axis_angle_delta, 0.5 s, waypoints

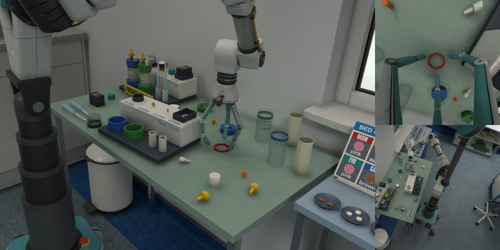R 490 -322 827, -1 0 -100, -7 100 0, 72, tips 0 -43 200, 37 21 199, -37 21 199. Base. Camera -241 -1096 1394, 55 72 -44, 80 -59 3

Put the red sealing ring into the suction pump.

position: 0.0 0.0 -1.9; rotation: 0.02 -0.05 1.00 0.6; gripper: 7.2; thumb: 0.0 0.0 0.0; index: 0.0 0.0 0.0; middle: 0.0 0.0 0.0
base: 0.0 0.0 0.0
